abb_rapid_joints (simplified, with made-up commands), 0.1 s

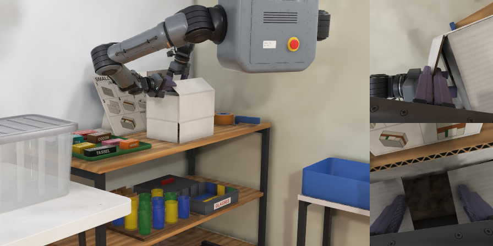R joints 93 -10 -111 32 -63 13 -68, 699 18 225, 28 13 -95, 42 -91 0, 94. L joints 57 51 -84 91 1 32 121, 577 85 250, 31 -95 -8, 47 23 -85, 6. Torso joints 559. Base. Camera -1670 1111 551, 88 -43 -19, -43 -90 1
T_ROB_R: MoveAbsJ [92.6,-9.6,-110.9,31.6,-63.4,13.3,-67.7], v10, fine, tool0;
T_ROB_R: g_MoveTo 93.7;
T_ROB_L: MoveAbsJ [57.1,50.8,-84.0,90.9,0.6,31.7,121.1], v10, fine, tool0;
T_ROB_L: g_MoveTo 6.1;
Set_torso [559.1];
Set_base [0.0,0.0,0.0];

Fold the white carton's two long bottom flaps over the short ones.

T_ROB_R: MoveAbsJ [93.0,-9.1,-110.6,32.4,-63.8,13.2,-67.6], v40, fine, tool0;
T_ROB_R: g_MoveTo 93.6;
T_ROB_L: MoveAbsJ [53.6,48.3,-80.7,86.1,-0.7,35.9,131.5], v200, fine, tool0;
T_ROB_L: g_MoveTo 0.4;
